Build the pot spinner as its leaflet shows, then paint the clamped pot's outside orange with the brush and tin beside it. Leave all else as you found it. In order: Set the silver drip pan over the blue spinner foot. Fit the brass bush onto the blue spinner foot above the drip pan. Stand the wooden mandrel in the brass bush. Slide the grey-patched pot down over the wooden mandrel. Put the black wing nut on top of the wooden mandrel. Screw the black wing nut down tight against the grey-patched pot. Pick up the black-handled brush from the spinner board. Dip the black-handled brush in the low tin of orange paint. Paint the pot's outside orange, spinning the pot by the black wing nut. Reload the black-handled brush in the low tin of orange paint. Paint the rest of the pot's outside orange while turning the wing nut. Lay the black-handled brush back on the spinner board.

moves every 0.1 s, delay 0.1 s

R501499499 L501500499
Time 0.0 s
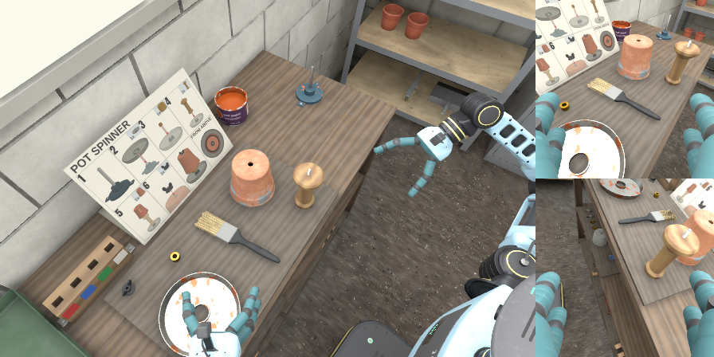C557 R582678371428562469444476579112t519434631i519566631m481566631r481434631e681684362 L481671291499543590600492505112t519566631i519434631m481434631r481566631e497715209

R501498499 L501498499
R500495499e499496501 L501495499e500495500
R500490499e499490501 L500490499e500490500
R500485499e500484500 L500484499e500485500
R501479499e500479500 L500479499e500480500
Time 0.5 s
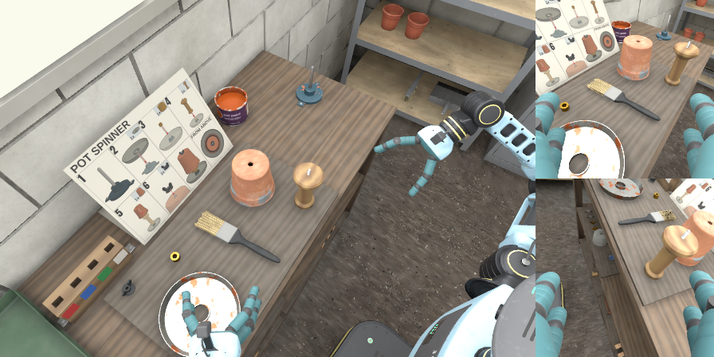C557 R582676371428562469444476579112t519434631i519566631m481566631r481434631e681683363 L481670291499543590600491505112t519566631i519434631m481434631r481566631e497714209

R501474499e499476501 L501474499e499475501
R501468499e497475503 L501469499e498471502
R500469499e497474503 L501469499e498470502
R500470499e498474502 L500470499e499472501
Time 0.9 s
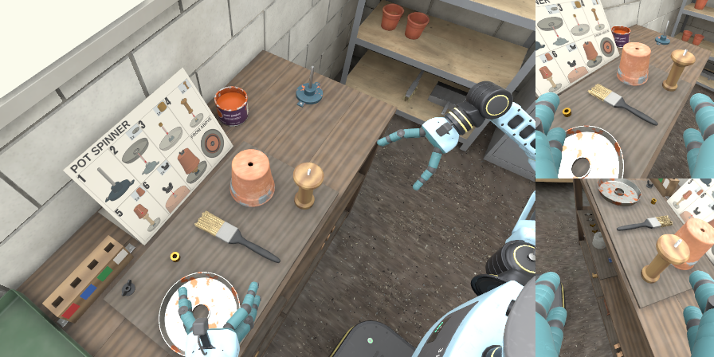C557 R582668371428562469444476579112t519434631i519566631m481566631r481434631e680675363 L481662291499543590600491505112t519566631i519434631m481434631r481566631e496706210

R501473499e500474500 L500473499e500473500
R501473499e500474500 L501473499e500474500
R501473499e499474501 L501473499e500474500
R501473499e499474501 L501473499e500474500
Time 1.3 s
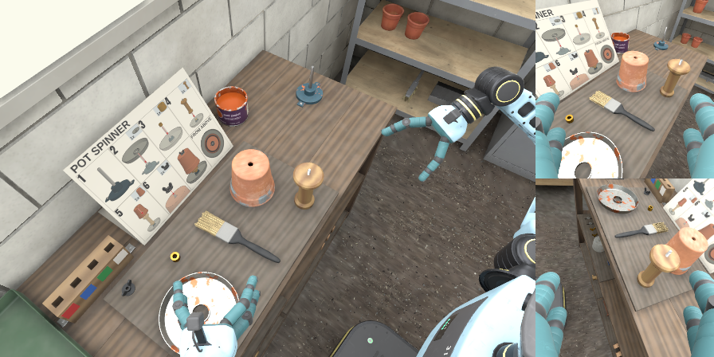C557 R582659371428562469444476579112t519434631i519566631m481566631r481434631e680667363 L481653291499543590600491505112t519566631i519434631m481434631r481566631e496697210

R501473499e499474501 L500472499e500473500
R501473499e500473500 L500473499e500474500
R500474499e500473500 L501474498e500474500
R500474499e500474500 L501475498e500475500
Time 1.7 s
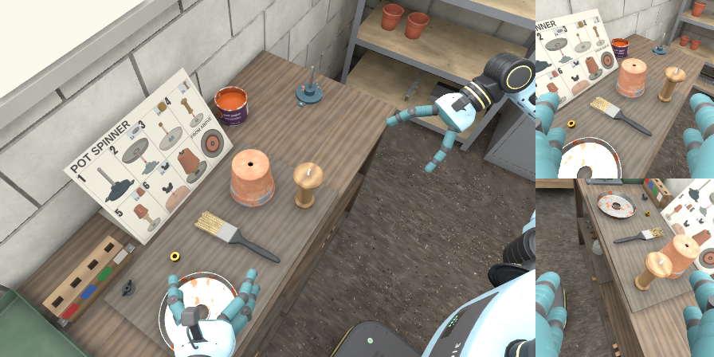C557 R582650371428562469444476579112t519434631i519566631m481566631r481434631e680658363 L481644291499543590600491505112t519566631i519434631m481434631r481566631e496688210

R500474499e499475501 L501475499e500475500
R501474499e499476501 L500474499e500475501
R501475499e500475500 L501474499e500475501
R501475499e500475500 L501474499e500475500
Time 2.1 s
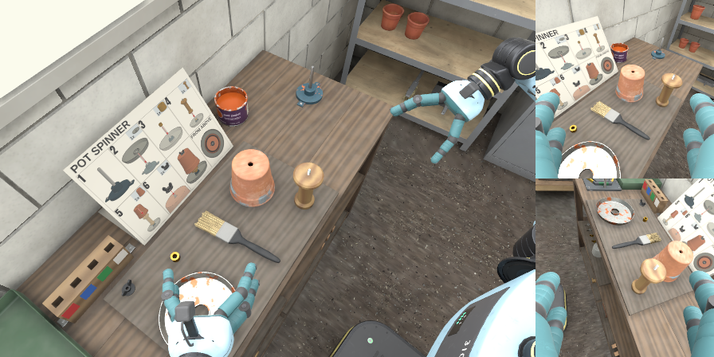C557 R582642371429562469444476579112t519434631i519566631m481566631r481434631e680649363 L481636291499543590600491505112t519566631i519434631m481434631r481566631e496680210

R501475498e500475500 L501475499e500475500
R501475498e500475500 L501476499e501476500
R501474499e500474500 L500474499e501475500
R501472499e499472501 L501472499e500472500
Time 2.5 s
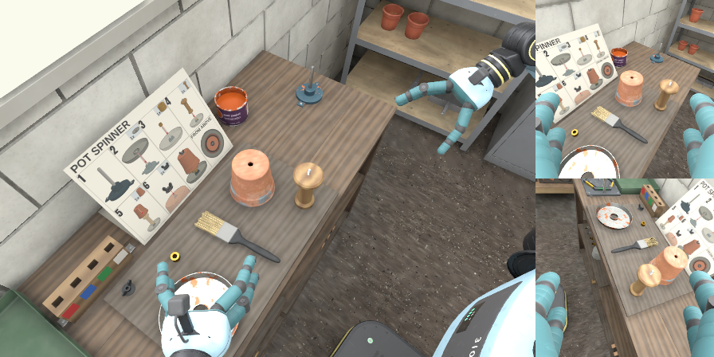C557 R582633371428562469444476579112t519434631i519566631m481566631r481434631e680641363 L481627291499543590600491505112t519566631i519434631m481434631r481566631e496672210

R501472499e499472501 L501471499e500472500
R500471499e499472501 L501471499e500472500
R500470499e499471501 L500471499e500472501
R500471499e499471501 L500471499e500472500
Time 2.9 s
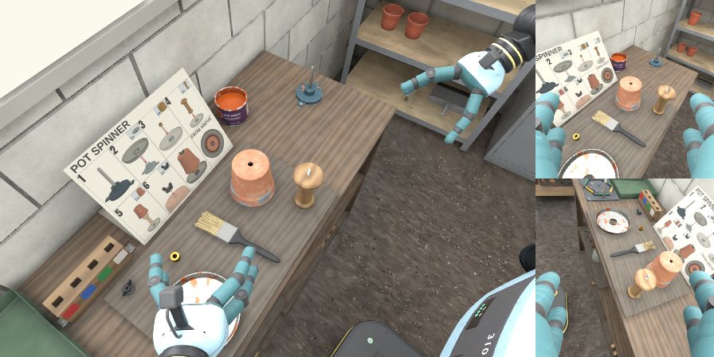C557 R582624371428562469444476579112t519434631i519566631m481566631r481434631e680632363 L481618291499543590600491505112t519566631i519434631m481434631r481566631e496662210

R501472499e500472500 L500471498e500472500
R501473499e500472500 L501472498e500473500
R501475499e501473499 L501475498e501475500
R501479498e503473498 L501480499e503479499
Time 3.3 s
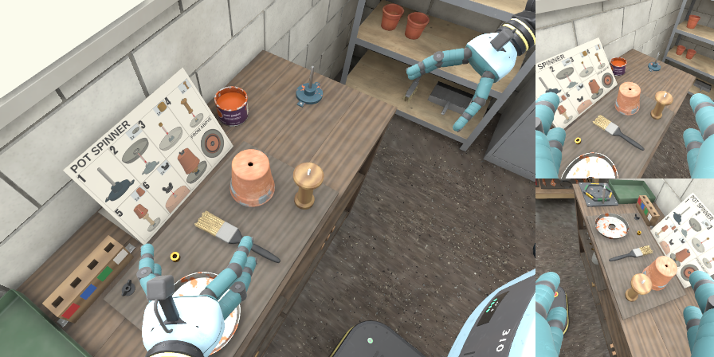C557 R582615371428562469444476579112t519434631i519566631m481566631r481434631e680623363 L480609291499543590600491505112t519566631i519434631m481434631r481566631e496653210

R501484498e502480498 L501485499e502484499
R501490499e501488499 L501491499e501490499
hold
hold
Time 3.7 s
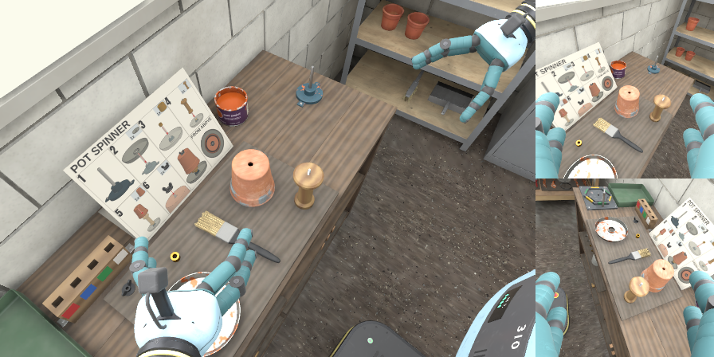C557 R582610371428562469444476579112t519434631i519566631m481566631r481434631e681615362 L481603291499543590600491505112t519566631i519434631m481434631r481566631e497647209

R500499499
hold
hold
B501500501
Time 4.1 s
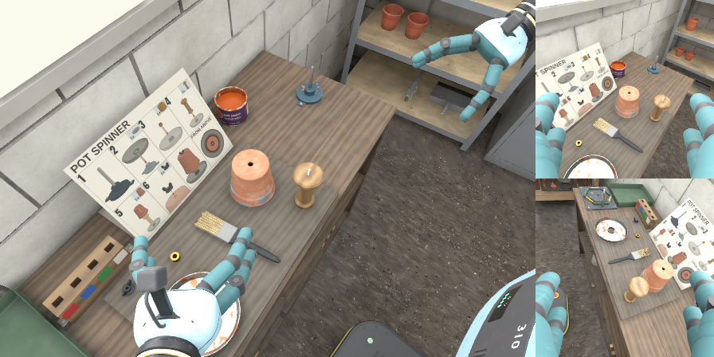C557 R582609371428562469444476579112t519434631i519566631m481566631r481434631e681615362 L481603291499543590600491505112t519566631i519434631m481434631r481566631e497647209

B507499505
B518497513
B530495522
B540493529
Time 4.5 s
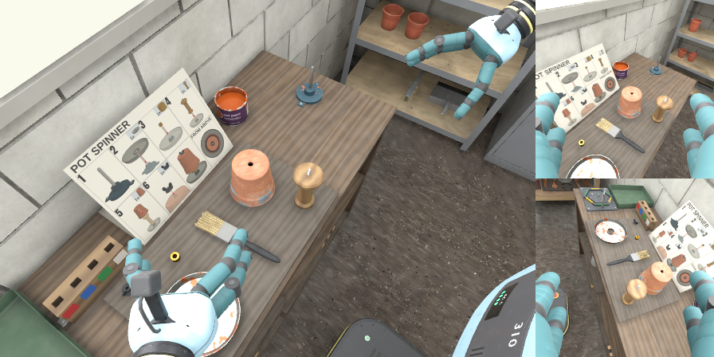C557 R577608373429562467442475578112t519434631i519566631m481566631r481434631e677615366 L478602290497543590599492507112t519566631i519434631m481434631r481566631e495647210

B548492535
B553491538
B554492540
B552492538
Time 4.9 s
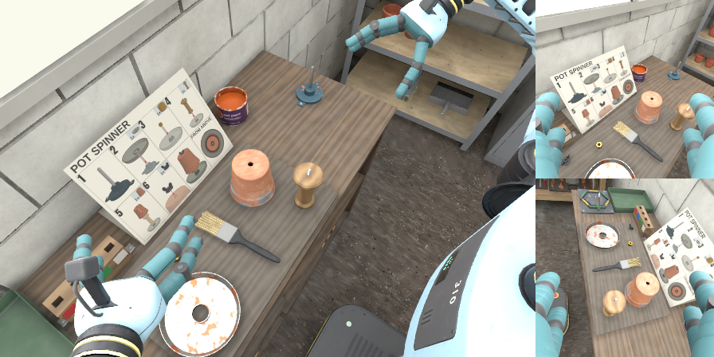C557 R551609386433562460435476572112t519434631i519566631m481566631r481434631e654615386 L460603294488543589598491517112t519566631i519434631m481434631r481566631e488647214

B547493535
B540493529
L503498497 B530495522
B518497513
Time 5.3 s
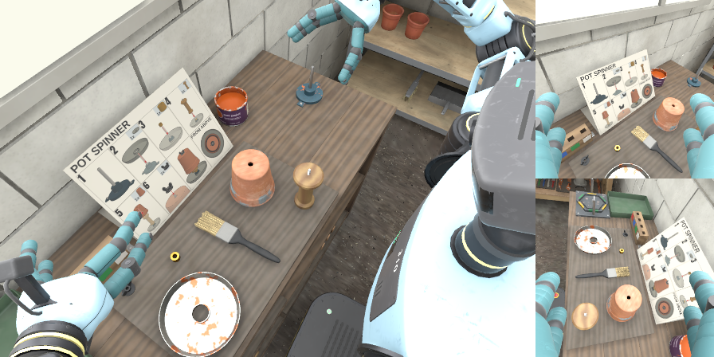C557 R526609393437563454428476565112t519434631i519566631m481566631r481434631e628615405 L445603293480543588596491526112t519566631i519434631m481434631r481566631e479647216

hold
hold
hold
hold
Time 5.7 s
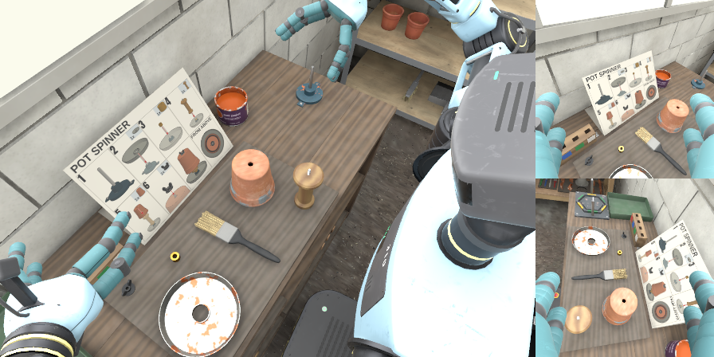C557 R523609394438562453427476564112t519434631i519566631m481566631r481434631e622615408 L443603292478543588596492528112t519566631i519434631m481434631r481566631e477647217

hold
hold
hold
hold
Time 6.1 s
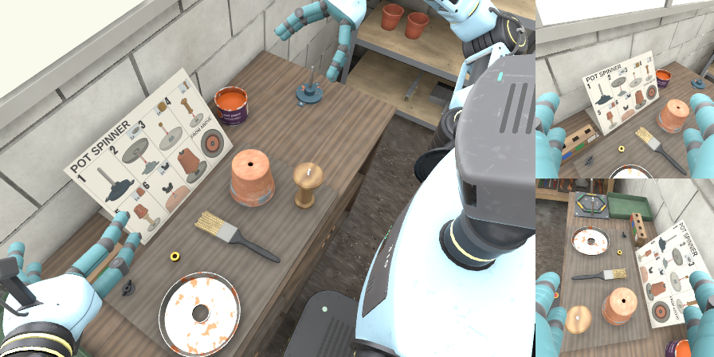C557 R522609394438563453427476564112t519434631i519566631m481566631r481434631e621615409 L442603293478543588596491528112t519566631i519434631m481434631r481566631e477647217

hold
hold
hold
hold
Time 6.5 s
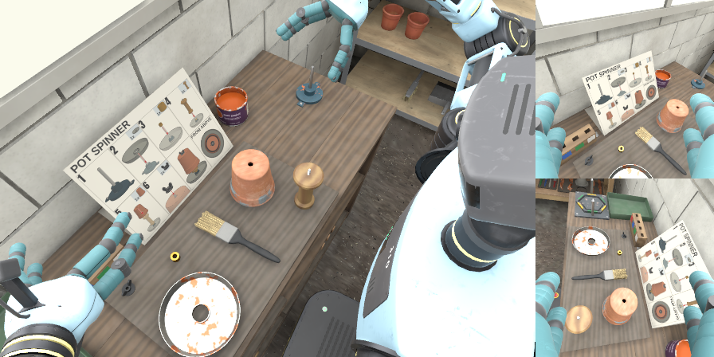C557 R523609394438562453427476564112t519434631i519566631m481566631r481434631e621615408 L443603292478543588596492528112t519566631i519434631m481434631r481566631e477647217

R497508493502498501500t500509500i500491500m500491500r500509500
R494517485504495502500t500512500i500488500m500488500r500512500
R489531475508492503500t500511500i500489500m500489500r500511500
R485540467510489504500t500511499i500490499m500490499r500510499
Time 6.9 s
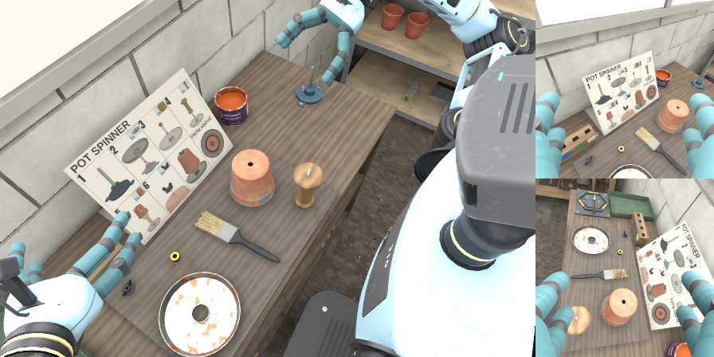C557 R521612392438563453426473561097t519444631i519557632m481557632r481443632e621615408 L443603293478543588596491528112t519566631i519434631m481434631r481566631e477647217

R482547463511487505500t500511500i500489500m500489500r500511500
R480551460512486505500t500511500i500489500m500489500r500511500
R480552460512486505500t500512500i500488500m500488500r500512500
R480552459512486505500t500512500i500489500m500489500r500511500
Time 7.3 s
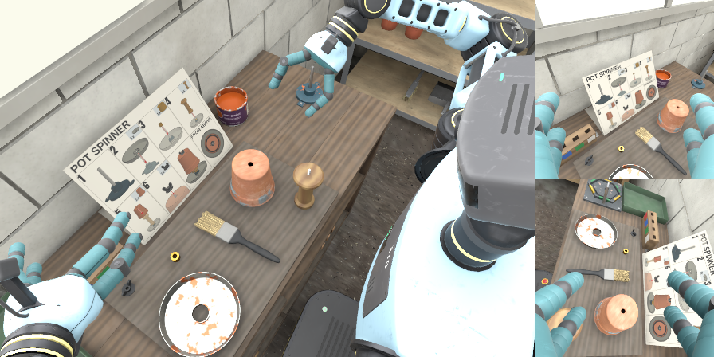C557 R515628380442566452420463546071t519458631i519544631m481544631r481456631e620616409 L443603293478543588596491528112t519566631i519434631m481434631r481566631e477647217

R481552459512486505500t500512500i500489500m500489500r500511500
R481551459512486505500t500512500i500488500m500488500r500512500
R481551459513486505500t500512500i500488500m500488500r500512500
R480551459513486505500t500512500i500488500m500488500r500512500
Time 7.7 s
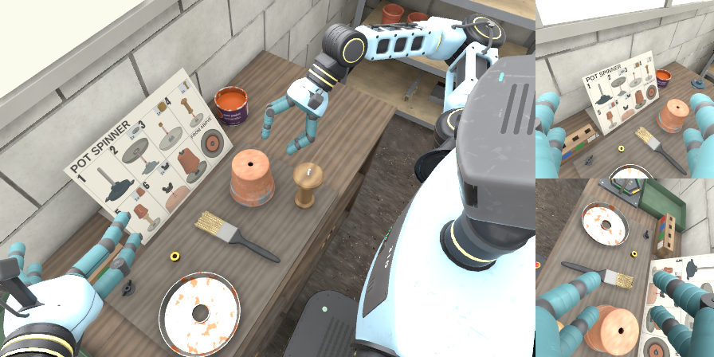C557 R508646367446570453416453527042t519473631i519531632m481531632r481469632e612619413 L443603293478543588596491528112t519566631i519434631m481434631r481566631e477647217

R481552459513486506500t500506500i500487500m500487500r500513500
R481551459512486506500t500506500i500492500m500492500r500508500e454523506
R482551459512486506500i500494500m500494500r500506500
R482551458513486505500t500504499i500494498m500494498r500506498
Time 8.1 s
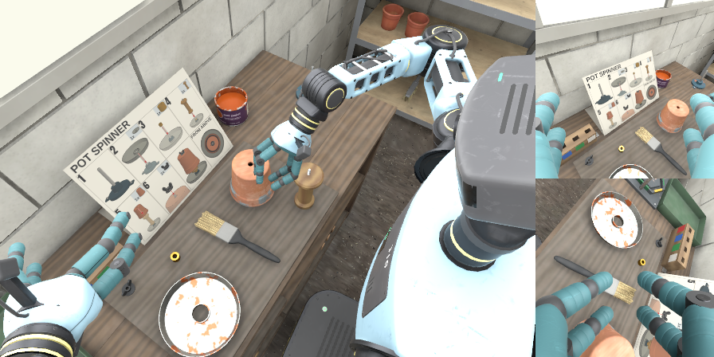C557 R501663354449573454416446506020t519483631i519519632m481519632r481481632e598626416 L443603293478543588596491528112t519566631i519434631m481434631r481566631e477647217

R482552458513486505500t500510496i500485494m500485494r500515494
R482552458513487505500t500501500i500499500m500499500r500501500
R482552458513487505500t500498501
R482552459513487506500
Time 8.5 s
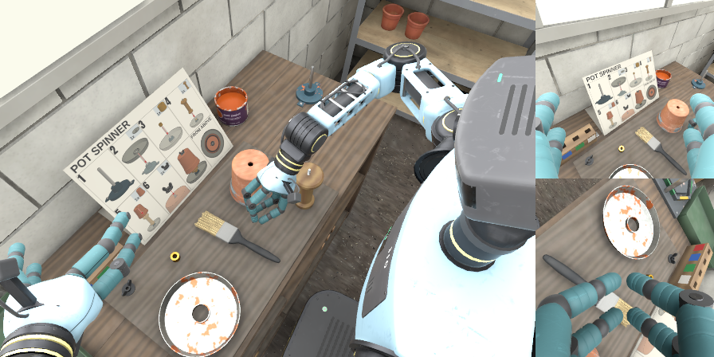C557 R495680340453577457420442485007t519488630i519511629m481511629r481489629e581636414 L443603292478543588596491528112t519566631i519434631m481434631r481566631e477647217

R482552459513486506500
R483552459512486506500
R483551459512486505500
R484549461512487505500e461523468
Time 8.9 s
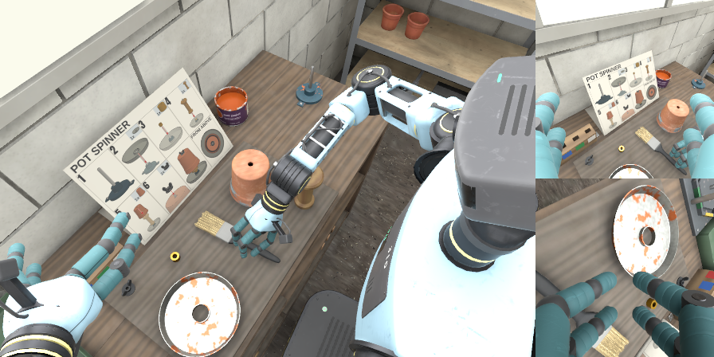C557 R489698327454580460428441465014t519485631i519515631m481515631r481485631e566646407 L443603292478543588596491528112t519566631i519434631m481434631r481566631e477647217

R487541468510490504500
R490530476508492504500
R494517486
R498508494
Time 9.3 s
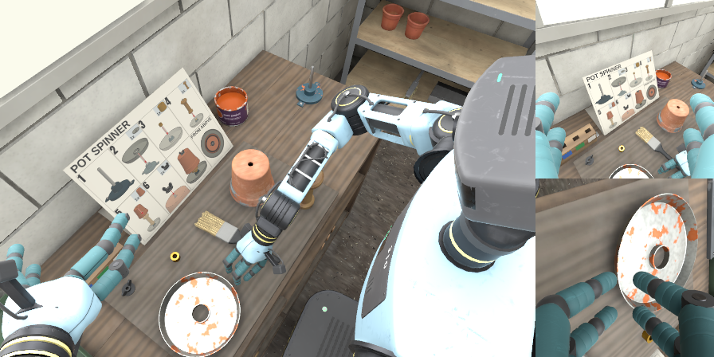C557 R484711316456582463435442450014t519485631i519515631m481515631r481485631e555653397 L443603292478543588596491528112t519566631i519434631m481434631r481566631e477647217

hold
hold
hold
hold
hold
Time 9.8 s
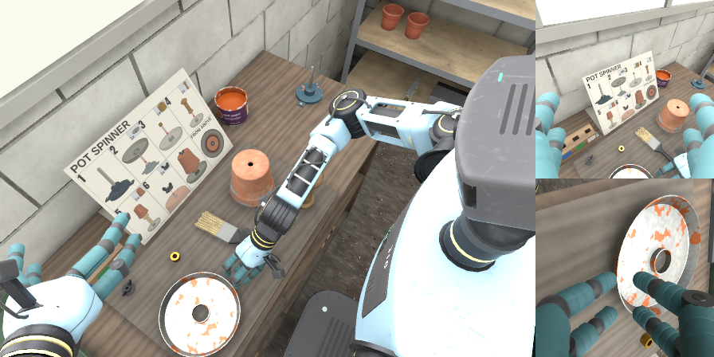C557 R484712315455582464436442449014t519485631i519515631m481515631r481485631e554654396 L443603292478543588596491528112t519566631i519434631m481434631r481566631e477647217

hold
R502499500
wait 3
R497505498
R493511496
R491516495
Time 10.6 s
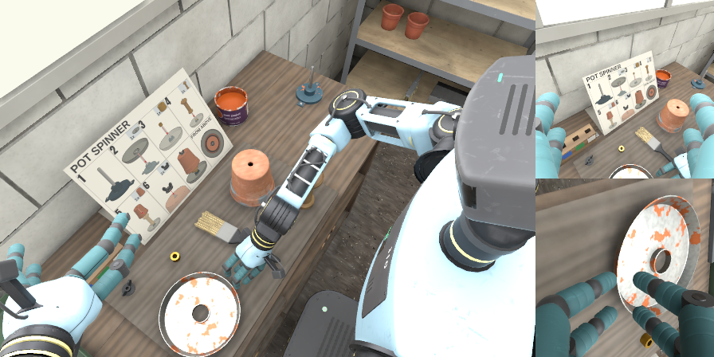C557 R484712315455582464436442449014t519485631i519515631m481515631r481485631e554654395 L443603292478543588596491528112t519566631i519434631m481434631r481566631e477647217

R491518494
R493519494
R494519494
R495518495
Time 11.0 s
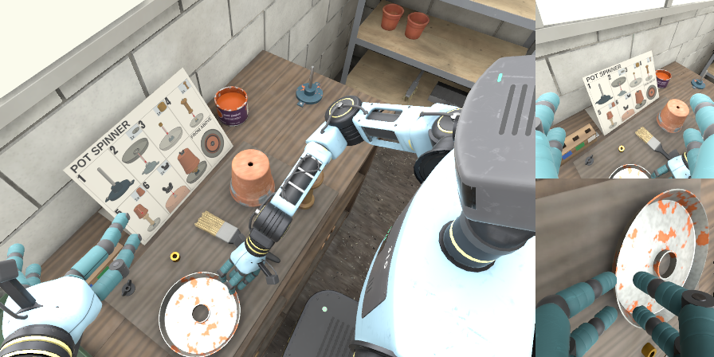C557 R480718313455582464436443449014t519485631i519515631m481515631r481485631e551657392 L443603292478543588596491528112t519566631i519434631m481434631r481566631e477647217

R495515496
R497510497
hold
hold
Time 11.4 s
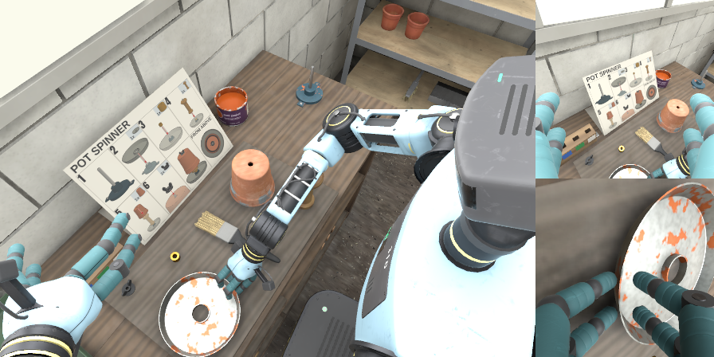C557 R478724311455582464436443449014t519485631i519515631m481515631r481485631e550659388 L443603292478543588596491528112t519566631i519434631m481434631r481566631e477647217

Rt500499500
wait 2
R501501500t500504500i500495500m500495500r500504500
hold
Rt500502500i500495500m500495500r500504500
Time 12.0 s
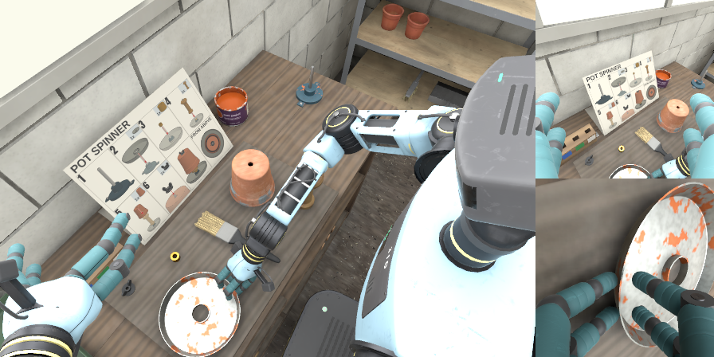C557 R478724311455582464436443449010t519487631i519513631m481513631r481488631e550660388 L443603292478543588596491528112t519566631i519434631m481434631r481566631e477647217

Rt500497500i500495500m500495500r500504500
Ri500495500m500495500r500504500
Ri500495500m500495500r500499500
R501500501t500504499i500493497m500493497r500507497
Rt500513495i500481489m500481489r500521489
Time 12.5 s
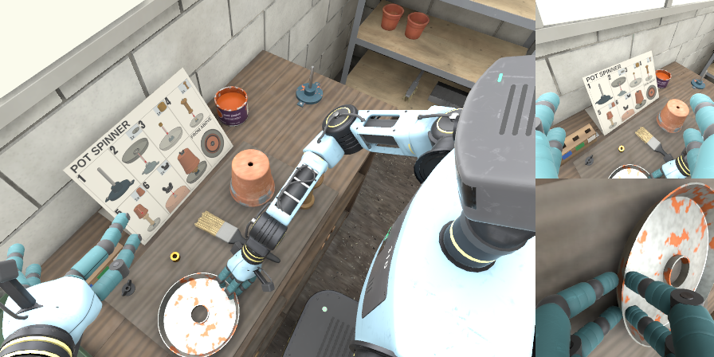C557 R478724311455582464436442449004t519487630i519507631m481508632r481489631e550660388 L443603292478543588596491528112t519566631i519434631m481434631r481566631e477647217

Rt500521490i500471480m500470479r500532480
R502498501t500520489i500470478m500469477r500533478
R502489501499500503500
R502479501496500505500t500518490m500469477r500531478
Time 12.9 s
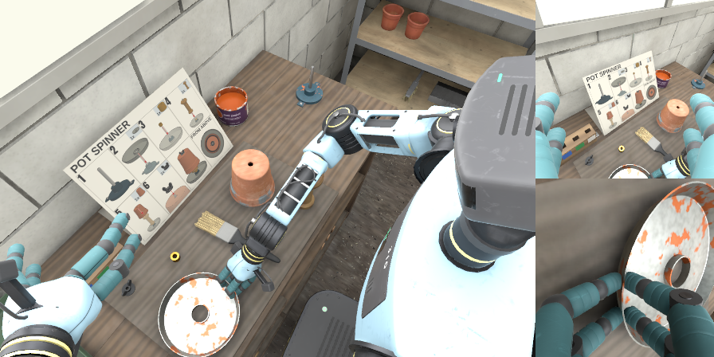C557 R478724311455582464436443449000t519492629i519505630m481506631r481492630e550660388 L443603292478543588596491528112t519566631i519434631m481434631r481566631e477647217

R503470504495501507500
R505466509494503508500
R511465522495507507500e523491525
R518464536497512505500
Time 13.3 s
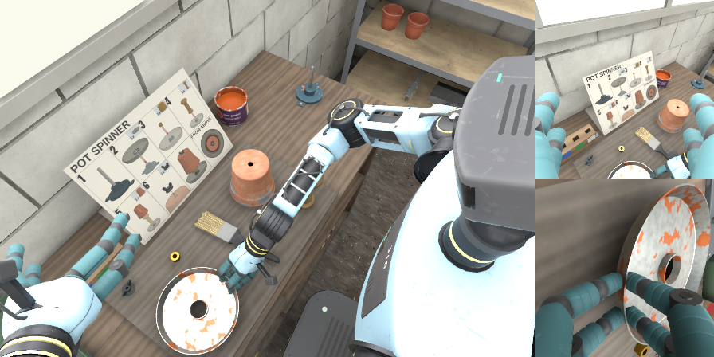C557 R479715313449577461439436453000t519492629i519505630m481506631r481493630e553658392 L443603292478543588596491528112t519566631i519434631m481434631r481566631e477647217

R523465549498517502500
R525466555499519501500
R526468558499520501500
R526469558500520501500
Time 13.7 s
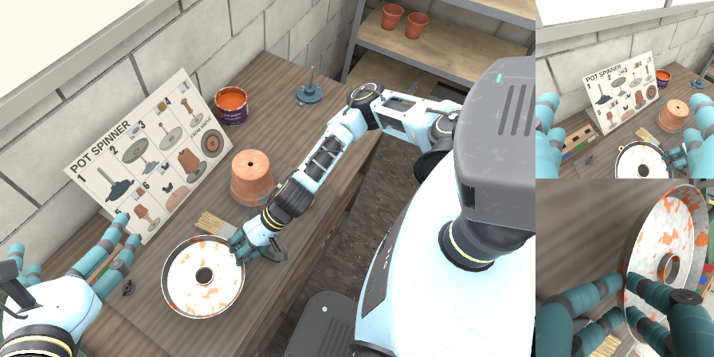C557 R485704329441575470434434466000t519492629i519505630m481506631r481493630e565654402 L443603292478543588596491528112t519566631i519434631m481434631r481566631e477647217

R525469559500521500500
R522469559500521500500
R515469561500520500500e539469516
R508471563500520501500e534468513
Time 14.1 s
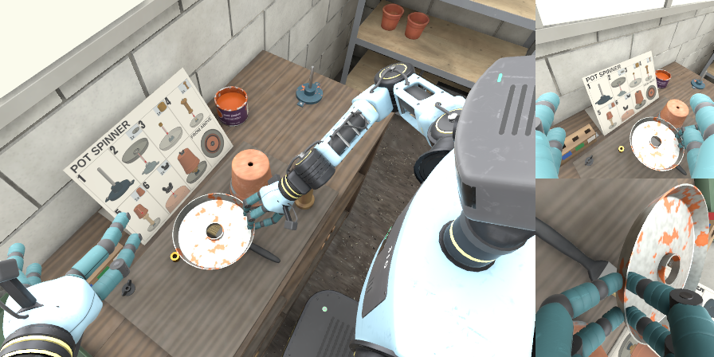C557 R493693348435575484427433482000t519492629i519505630m481506631r481493630e581647410 L443603292478543588596491528112t519566631i519434631m481434631r481566631e477647217

R505473565500519501500
R506476566500520501500t500517491i500470477m500468476r500530479
R510480566501520500500
R516484566501520500500
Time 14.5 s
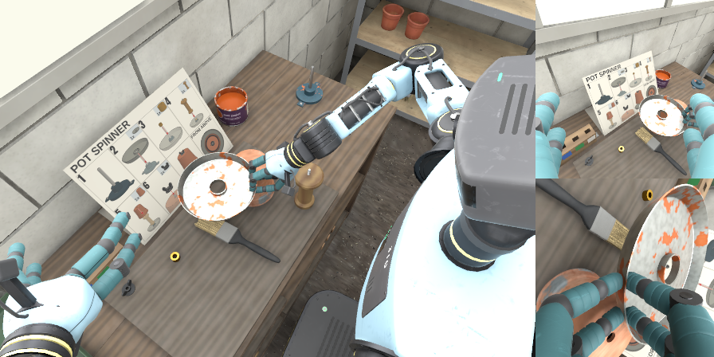C557 R495685370433575498425433498000t519492629i519505630m481506631r481493630e592637414 L443603293478543588596491528112t519566631i519434631m481434631r481566631e477647217

R522488566501520500500
R527491565500520501500
R532495562500520501500
R536499560501520501500
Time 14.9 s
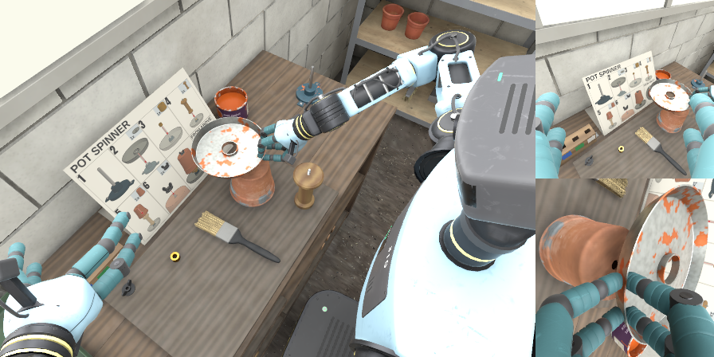C557 R501681392435575513427434515000t519492629i519505630m481506631r481493630e605628414 L443603293478543588596491528112t519566631i519434631m481434631r481566631e477647217

R541503557501521500500
R544505555501522500500
R547506552501523500500
R548506551501524500500
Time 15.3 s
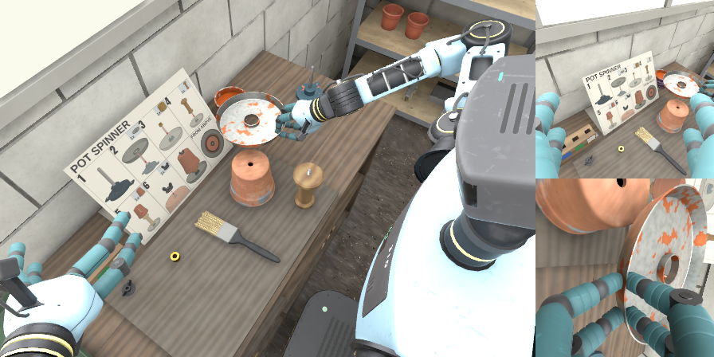C557 R514682412440575528432434532000t519492629i519505630m481506631r481493630e618619410 L443603293478543588596491528112t519566631i519434631m481434631r481566631e477647217

R547507551501525500500e522484486
R544506553500525501500e519489487
R540507556501524501500
R536507559501523500500
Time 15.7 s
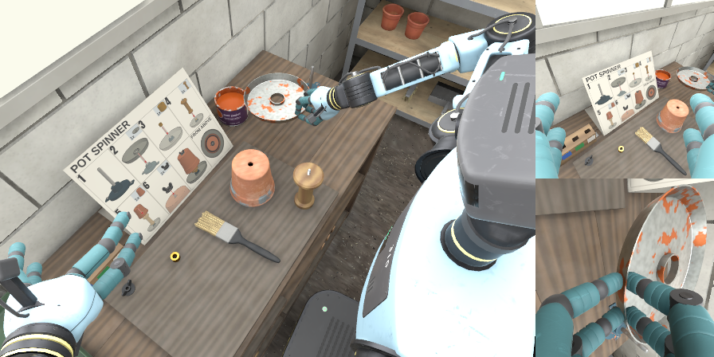C557 R529685430450575544444434549000t519492629i519505630m481506631r481493630e626613405 L443603293478543588596491528112t519566631i519434631m481434631r481566631e477647217

R533507561501523500500
R530506562501523500500
R529505562501523500500
R528505560501522500500t500516492i500469476m500468475r500530480
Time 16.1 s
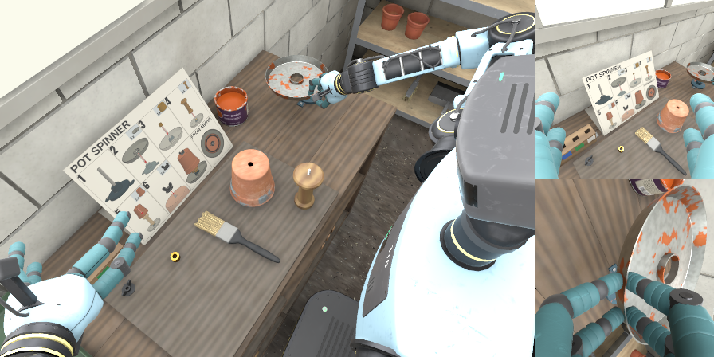C557 R540688450463575555458434562000t519492629i519505630m481506631r481493630e628612404 L443603293478543588596491528112t519566631i519434631m481434631r481566631e477647217

R524504551501518500500
R518503539501514500500
R511501523501509500500
R505499510
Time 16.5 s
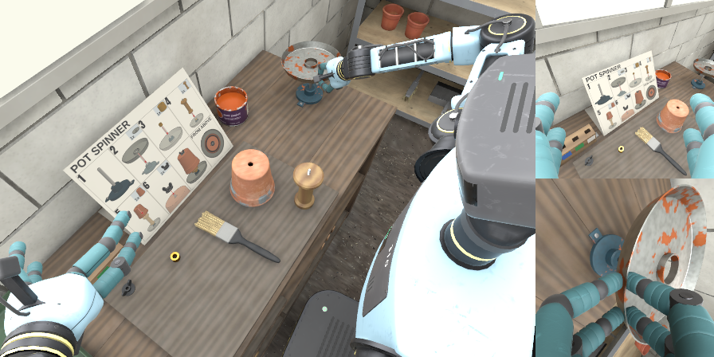C557 R548690467475575561471434569000t519492629i519505630m481506631r481493630e625614406 L443603293478543588596492528112t519566631i519434631m481434631r481566631e477647217

hold
hold
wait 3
R501498499501500501500
R500498498
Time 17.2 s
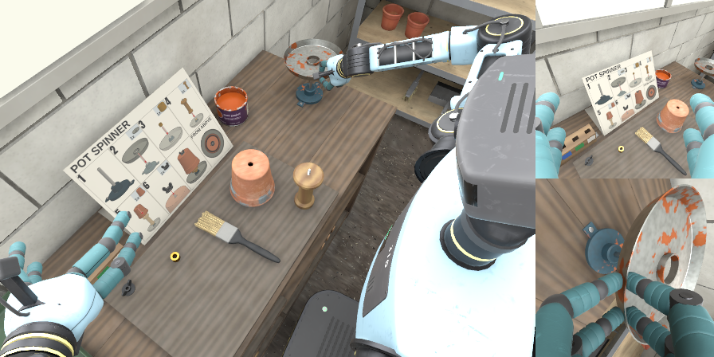C557 R549690469477575562473434570000t519492629i519505630m481506631r481493630e624615407 L443603293478543588596492528112t519566631i519434631m481434631r481566631e477647217

hold
hold
R500498498
hold
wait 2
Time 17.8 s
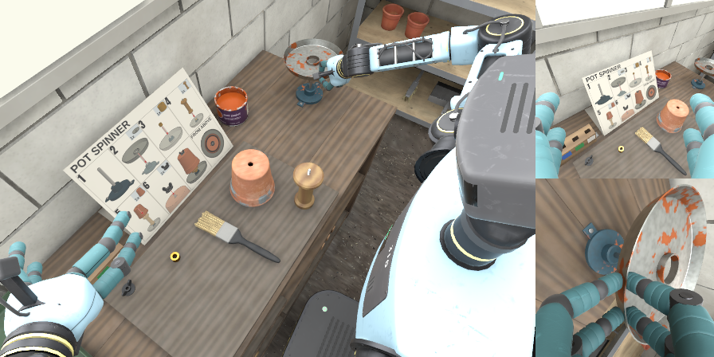C557 R548689469476575562474433570000t519492629i519505630m481506631r481493630e625615406 L443603293478543588596491528112t519566631i519434631m481434631r481566631e477647217

R501509498502500501500
R502520498
R502535498503500501500
R502544498
R502549498502500501500
